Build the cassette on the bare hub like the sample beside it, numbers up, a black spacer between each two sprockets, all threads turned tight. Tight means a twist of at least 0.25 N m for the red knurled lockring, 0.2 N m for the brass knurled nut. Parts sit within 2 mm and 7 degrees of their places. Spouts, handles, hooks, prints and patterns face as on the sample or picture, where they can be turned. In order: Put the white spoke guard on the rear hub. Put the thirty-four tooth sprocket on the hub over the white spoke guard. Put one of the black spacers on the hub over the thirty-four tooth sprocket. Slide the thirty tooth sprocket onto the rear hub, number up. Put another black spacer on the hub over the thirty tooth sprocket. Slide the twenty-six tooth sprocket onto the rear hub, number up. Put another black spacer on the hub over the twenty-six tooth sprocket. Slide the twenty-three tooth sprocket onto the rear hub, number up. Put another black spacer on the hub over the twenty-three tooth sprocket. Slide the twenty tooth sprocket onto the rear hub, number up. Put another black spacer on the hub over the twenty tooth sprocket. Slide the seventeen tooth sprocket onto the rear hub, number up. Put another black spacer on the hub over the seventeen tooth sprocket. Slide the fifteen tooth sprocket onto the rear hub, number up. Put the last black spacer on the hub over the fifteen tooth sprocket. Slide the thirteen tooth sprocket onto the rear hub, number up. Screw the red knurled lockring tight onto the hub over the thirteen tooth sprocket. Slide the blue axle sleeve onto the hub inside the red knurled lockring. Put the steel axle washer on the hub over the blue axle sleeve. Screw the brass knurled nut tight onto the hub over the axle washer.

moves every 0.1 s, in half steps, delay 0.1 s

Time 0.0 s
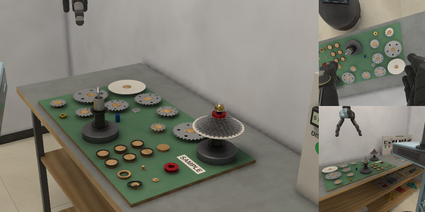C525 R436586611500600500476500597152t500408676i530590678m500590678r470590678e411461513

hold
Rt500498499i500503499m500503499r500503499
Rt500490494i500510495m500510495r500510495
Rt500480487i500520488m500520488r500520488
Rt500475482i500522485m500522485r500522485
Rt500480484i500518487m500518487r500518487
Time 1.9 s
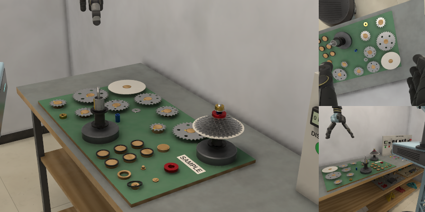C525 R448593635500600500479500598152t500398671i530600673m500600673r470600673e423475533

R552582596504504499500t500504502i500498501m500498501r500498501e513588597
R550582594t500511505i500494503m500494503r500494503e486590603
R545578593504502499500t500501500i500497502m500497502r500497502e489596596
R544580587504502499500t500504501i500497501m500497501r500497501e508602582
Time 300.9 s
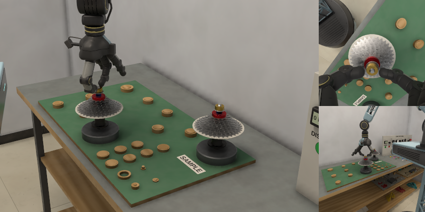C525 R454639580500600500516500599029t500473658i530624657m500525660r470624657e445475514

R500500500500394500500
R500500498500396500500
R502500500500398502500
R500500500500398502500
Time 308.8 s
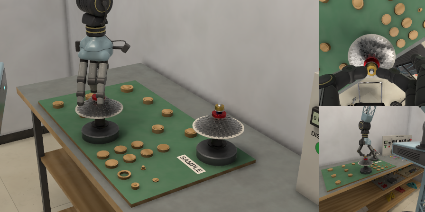C525 R454639580500600501480501402016t500479658i530596676m500519659r470595676e411473536

hold
hold
Rt500504498i500499500m500493497
Rt500501500i500499500m500498500
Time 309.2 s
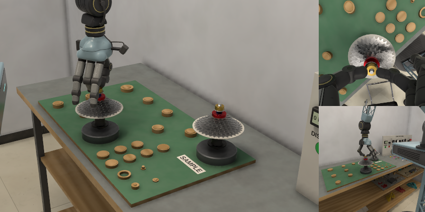C525 R454639580501600501469501405016t500479658i530596676m500519659r470595676e409473537

Rt500499500i500501500m500501500
Ri500501500
Rt500498500m500501500
R500502500t500498500m500501500
Rt500496500m500504501
Rt500495500i500512494m500506501r500512494
Ri500517490m500506501r500519489
Ri500516490m500502500r500519488
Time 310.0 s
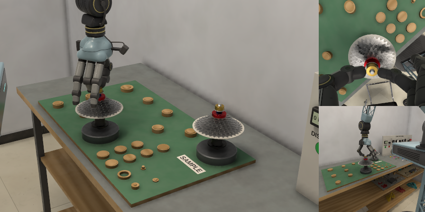C525 R454640580501600501469501405026t500474658i530603673m500524660r470602673e409473537

Ri500515489r500516489
Ri500513490r500512491
R500500500500490502500
R500498500500462502500i500505496r500504497
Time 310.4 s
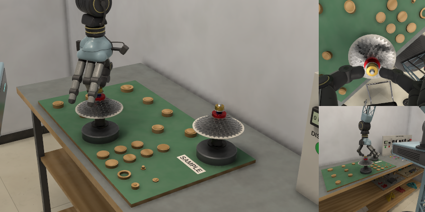C525 R454640580501600501469501405029t500473657i530619661m500525660r470621661e409473537

R500498500500430500500
R500498498500406500500i500501499
R500500500500392500500r500501499
R500500500500388500500
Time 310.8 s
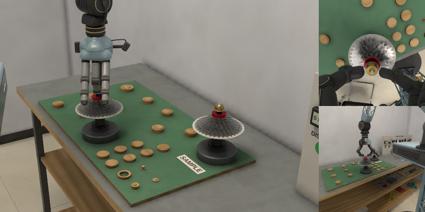C525 R454639580500600500514500401030t500472658i530624657m500525660r470623658e414472534

R500500500500386500500
R498500500500386500500
R500500500500388502500
R500500498500388502500e553502467
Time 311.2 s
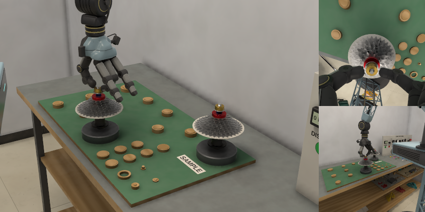C525 R454639580501600500583499444030t500472658i530624657m500525660r470623659e422472529

R500500498500388502500
R500500498502388502500
R500500498502388502500
R500500498500390500500
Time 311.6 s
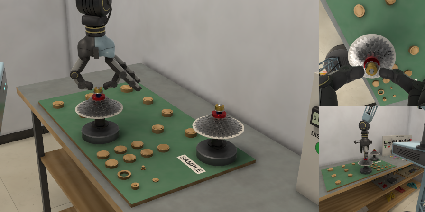C525 R454639580500600500597500522030t500472658i530624657m500525660r470623659e432473523

R500498498500392500500
R500500500500392500500
R500500498502392502500
R500500498500394502500
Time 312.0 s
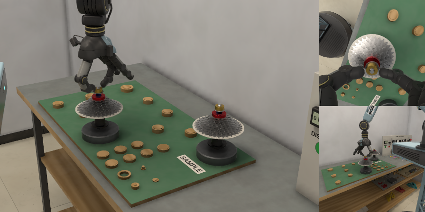C525 R454639580500600500551500586030t500472658i530625657m500525660r470623659e441474517

R502500498500394500500
R502500500502394500500e551520469
R500500500502396500500
R502500500500398500500
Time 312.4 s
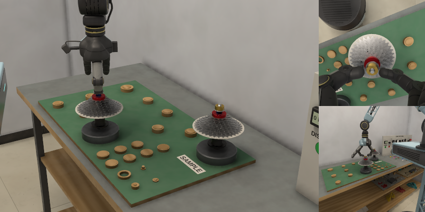C525 R454639580500600500475500597030t500472658i530625657m500525660r470623659e450477511

R500500500500398500500
R502500500500400500500
R502500498500400500500
R502500500500402500500e553534469
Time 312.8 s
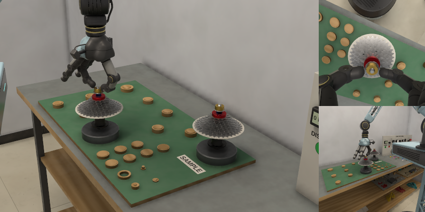C525 R455639580500600500416500554030t500472658i530625657m500525660r470623659e460482505

R500502502502402502500
R502502500502402502500
R500500498502404500500
R500500500500406500500
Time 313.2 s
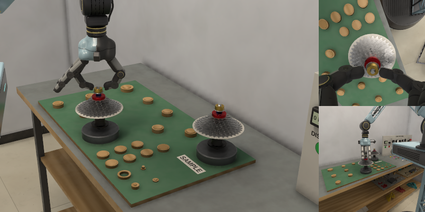C525 R455640579500600500403500476030t500472658i530625657m500525660r470623659e473491497

R500500500500406500500
R500500502502408500500
R500500500502410500500
R500500500502410500500e535540481
